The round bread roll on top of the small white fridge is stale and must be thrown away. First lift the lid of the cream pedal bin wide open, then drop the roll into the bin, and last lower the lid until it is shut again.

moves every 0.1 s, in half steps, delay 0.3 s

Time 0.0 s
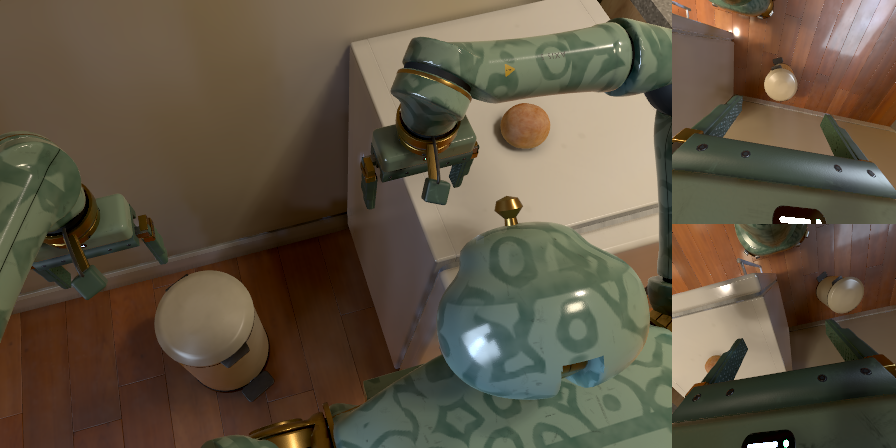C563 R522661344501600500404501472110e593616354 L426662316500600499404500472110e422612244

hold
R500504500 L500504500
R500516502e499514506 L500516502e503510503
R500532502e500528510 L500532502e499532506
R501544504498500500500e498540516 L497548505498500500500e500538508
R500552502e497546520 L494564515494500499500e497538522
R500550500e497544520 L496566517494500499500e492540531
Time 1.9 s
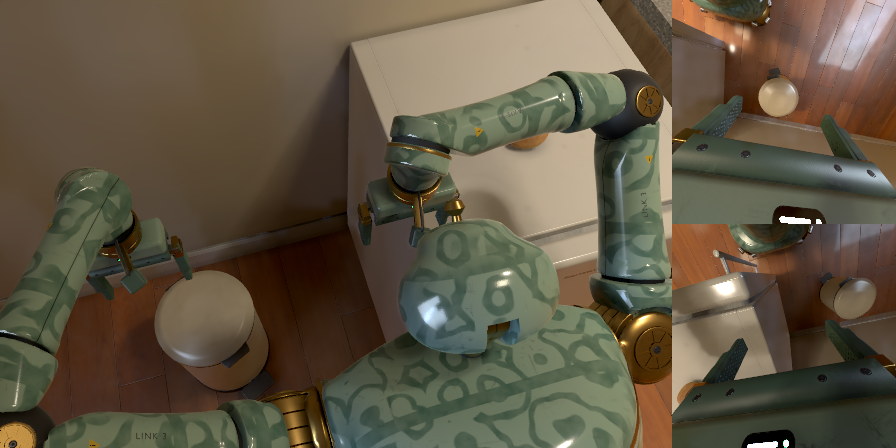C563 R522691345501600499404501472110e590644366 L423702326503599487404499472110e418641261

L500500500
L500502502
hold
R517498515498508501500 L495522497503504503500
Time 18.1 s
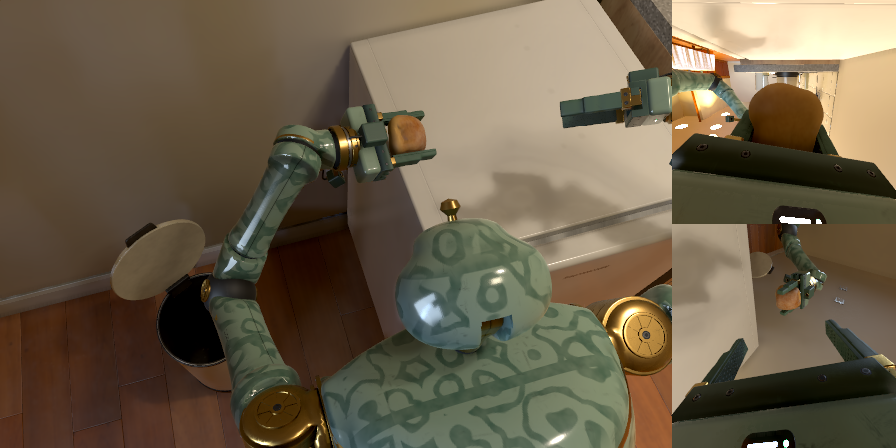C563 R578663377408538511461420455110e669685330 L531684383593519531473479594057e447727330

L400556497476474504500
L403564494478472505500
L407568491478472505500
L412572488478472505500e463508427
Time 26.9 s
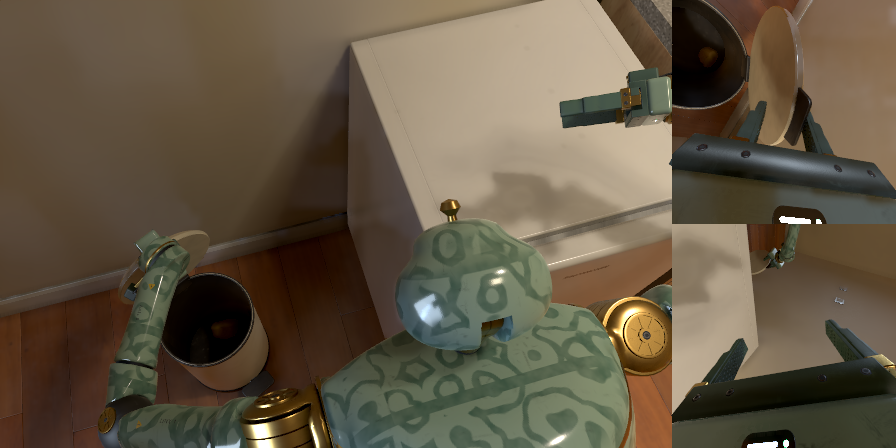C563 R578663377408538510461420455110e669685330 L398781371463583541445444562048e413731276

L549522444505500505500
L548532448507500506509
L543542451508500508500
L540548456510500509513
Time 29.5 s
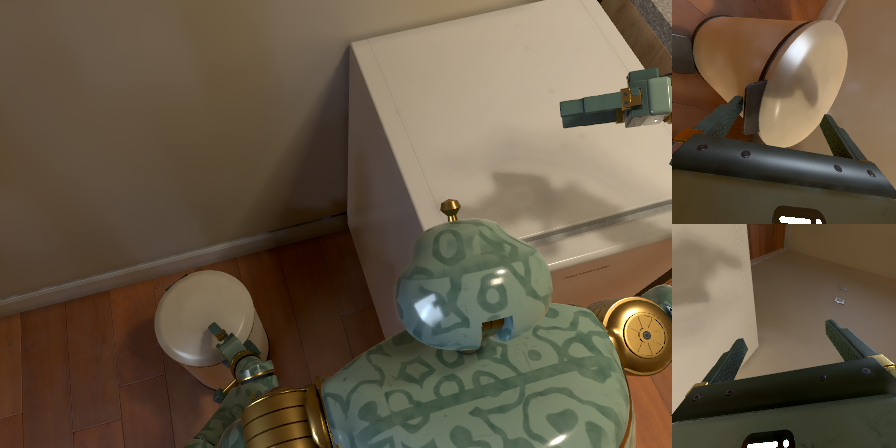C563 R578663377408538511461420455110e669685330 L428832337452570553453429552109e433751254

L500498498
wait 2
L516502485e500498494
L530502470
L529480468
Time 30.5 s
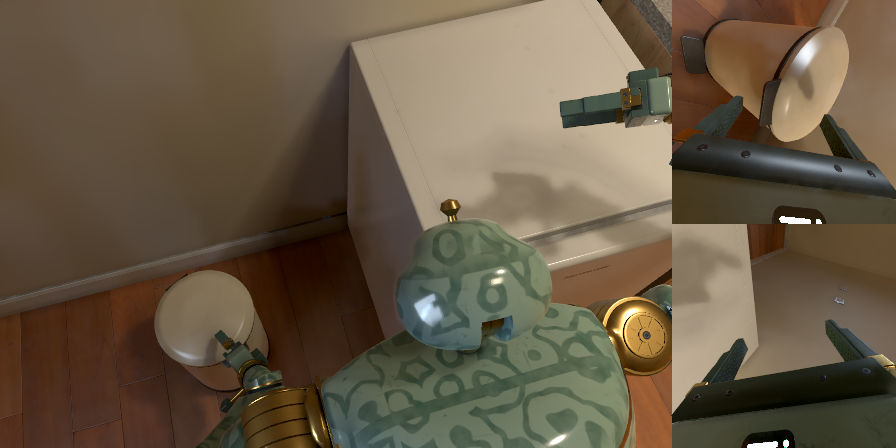C563 R578663377408538511461420455110e669685330 L433831332452570553453429552109e433750250

L508410494e470464486
L505428495e473470493
L503450497e485482494
L500472500500500500500e493492494
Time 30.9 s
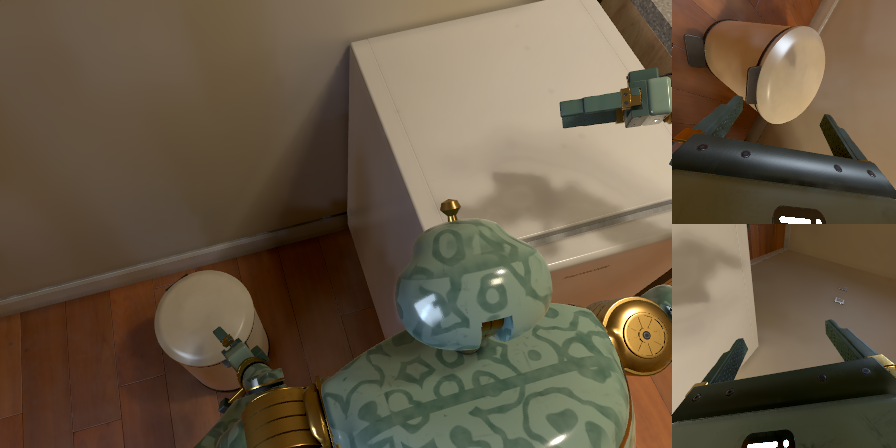C563 R578663377408538511461420455110e669685330 L436811329452571553453429552109e428743244

hold
hold
hold
hold
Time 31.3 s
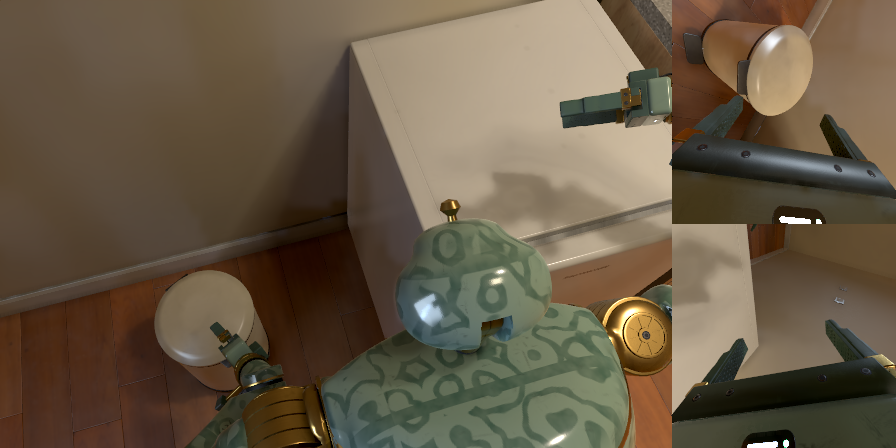C563 R578663377408538511461420455110e669685330 L436802328453571553453429552109e424738243

hold
hold
hold
hold
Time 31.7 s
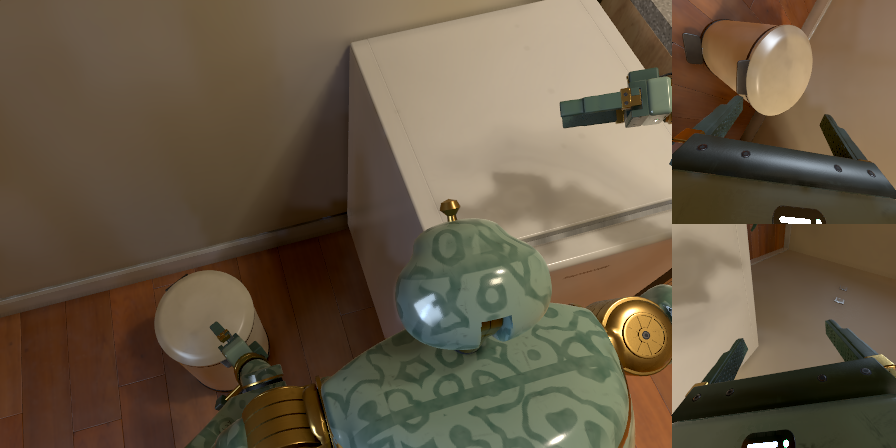C563 R578663377408538511461420455110e669685331 L436802328452571553453429552109e424739243

hold
hold
hold
hold
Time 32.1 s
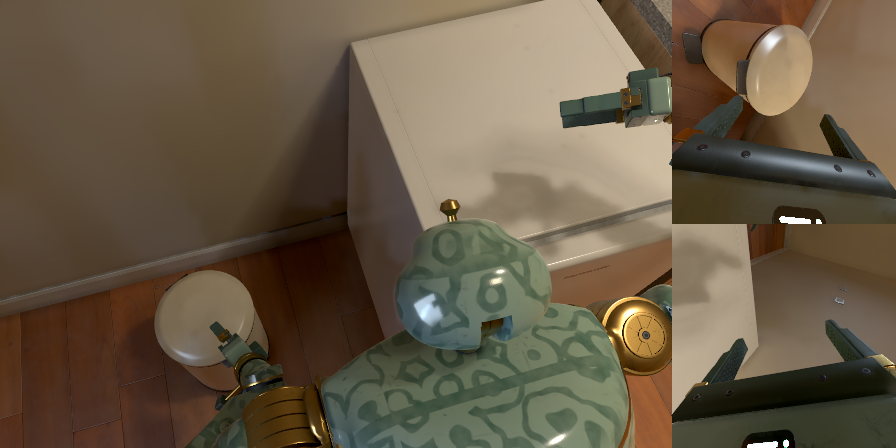C563 R578663377408538511461420455110e669685331 L436802328452571553453429552109e424739243

done
